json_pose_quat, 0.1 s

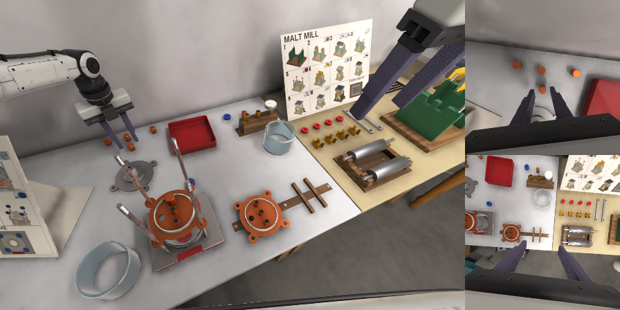R 403 -279 318, 13 4 -99, 26 -97 0, 83. L 618 315 45, 0 0 -100, 57 -82 0, 40. Base. Head -4 51. Camera 146 -6 523, 63 -4 -78, -7 -100 0
{"right": {"position": [0.403, -0.279, 0.318], "rotation": [0.009, -0.989, -0.130, -0.068], "gripper": 0.083}, "left": {"position": [0.618, 0.315, 0.045], "rotation": [0.002, 0.954, 0.299, -0.001], "gripper": 0.040}, "base": [0.000, 0.000, 0.000], "head": [-0.071, 0.890]}

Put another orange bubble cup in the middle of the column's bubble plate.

{"left": {"position": [0.619, 0.315, 0.025]}}
